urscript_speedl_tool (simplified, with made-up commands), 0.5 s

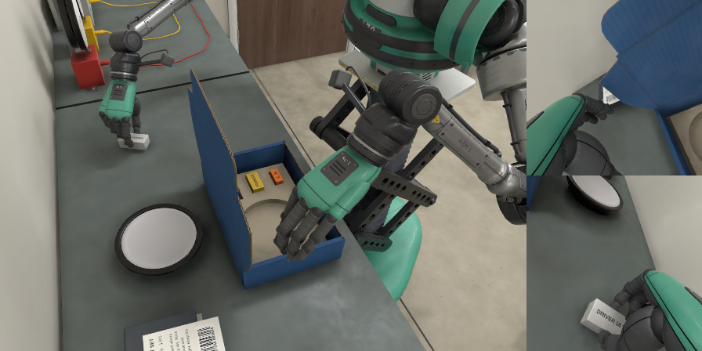R -311 660 766, 0 100 -1, -15 -1 -99, 15, tips 15 25 124, 16 67 125, 7 44 67, -10 40 60, -21 40 54. L 79 483 370, 0 100 0, 85 0 53, 96, tips 15 12 123, 21 -106 124, 4 -106 125, -12 -107 122, -28 -104 102. Base. Camera 687, 1 72 70, 100 -1 0

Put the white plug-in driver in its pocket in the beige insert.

right: speedl(in_tool([0.120, -0.032, -0.129, -0.03, 0.08, 0.25]), a=5)
right: rq_move(254)
right: set_thumb([0.000, 0.000, 0.000])
right: set_index([0.000, 0.000, 0.000])
right: set_middle([0.000, 0.000, -0.005])
right: set_ring([0.000, 0.003, -0.005])
right: set_little([-0.001, 0.002, -0.005])
left: speedl(in_tool([0.000, 0.000, 0.000, 0.00, 0.00, 0.00]), a=5)
left: rq_move(0)
left: set_thumb([0.000, 0.000, 0.000])
left: set_index([0.000, 0.000, 0.000])
left: set_middle([0.000, 0.000, 0.000])
left: set_ring([0.000, 0.000, 0.000])
left: set_little([0.000, 0.000, 0.000])
set_base([0.000, 0.000, 0.000])
